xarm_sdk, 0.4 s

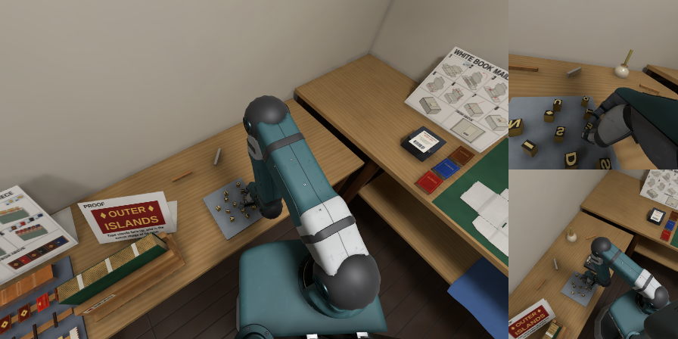R 421 195 40, 5 43 -90, 100 -10 1, 5, tips 15 34 125, 15 63 125, 6 43 74. Base. Head -2 58. Camera 9 171 923, 53 -2 -85, -3 -100 0
arm.set_servo_cartesian([421.0, 195.3, 39.9, 179.4, -25.4, 84.8])
arm.set_gripper_position(41)
arm.move_thumb(15.1, 33.6, 124.6)
arm.move_index(15.2, 63.2, 125.4)
arm.move_middle(6.3, 43.1, 73.9)
base.move(0.0, 0.0, 0.0)
head.move(-1.9, 57.9)

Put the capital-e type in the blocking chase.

arm.set_servo_cartesian([421.2, 196.7, 38.5, 179.7, -2.9, 112.3])
arm.set_gripper_position(34)
arm.move_thumb(15.1, 34.9, 124.0)
arm.move_index(15.2, 62.4, 125.2)
arm.move_middle(6.3, 43.2, 71.8)
